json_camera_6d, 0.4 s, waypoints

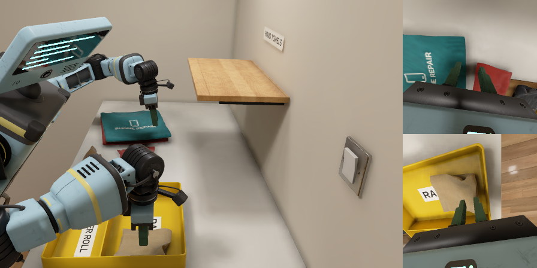R -137 244 871, -7 87 50, 9 50 -86, 18. L -187 -54 1477, 11 90 42, 10 41 -91, 40. Base. Camera 661, 5 -92 -40
{"right": {"position": [-0.137, 0.244, 0.871], "rotation": [0.994, 0.011, 0.113, 0.092, 0.500, -0.861], "gripper": 0.018}, "left": {"position": [-0.187, -0.054, 1.477], "rotation": [0.988, -0.146, 0.048, 0.105, 0.411, -0.905], "gripper": 0.040}, "base": [0.000, 0.000, 0.000]}

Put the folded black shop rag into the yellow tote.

{"right": {"position": [-0.150, 0.203, 0.904], "rotation": [0.993, 0.010, 0.119, 0.101, 0.455, -0.885], "gripper": 0.022}, "left": {"position": [-0.187, -0.054, 1.477], "rotation": [0.988, -0.146, 0.048, 0.105, 0.411, -0.905], "gripper": 0.040}, "base": [0.000, 0.000, 0.000]}
